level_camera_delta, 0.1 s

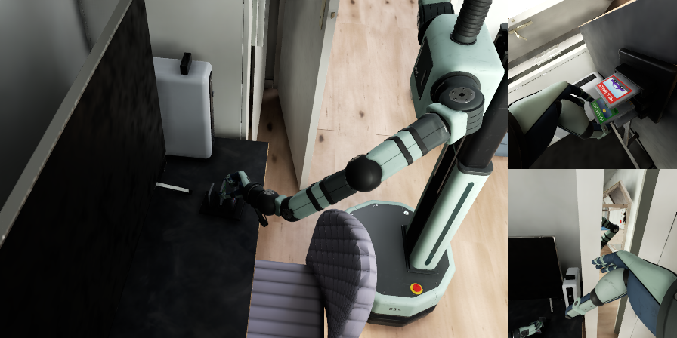R 245 545 1286, -51 60 -61, -83 -18 52, 81, tips 13 -10 103, 18 89 104, 3 90 105, -11 90 102. L -54 1139 954, -88 45 18, -20 1 -98, 31, tips 12 -9 105, 13 -69 105, 5 -37 53, -8 -36 46. Camera 1234, 2 74 67, 100 -3 0

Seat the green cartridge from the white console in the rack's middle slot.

R500500500500500500500 L500503500500500500485t501486498i501513499m500500500r500500500
